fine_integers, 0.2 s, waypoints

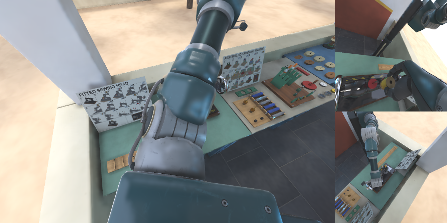R -98 -635 389, 2 -1 -100, 16 99 -1, 26, tips 15 26 124, 24 67 126, 6 67 125, -10 41 62, -22 39 56. Base. Head -83 57. Camera 57 -77 789, 7 -54 -84, -99 -12 0
-9842,-63482,38912,2530,31129,-157,2650,1538,2550,12425,2418,6725,12554,631,6675,12464,-984,4051,6159,-2168,3932,5585,0,0,0,-14488,9946

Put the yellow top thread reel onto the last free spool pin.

-11925,-62931,38112,763,31395,-49,1167,1638,3150,12325,2320,6400,12540,626,6490,12482,-984,4151,6059,-2150,3970,5546,-14,-3,2,-14481,9945
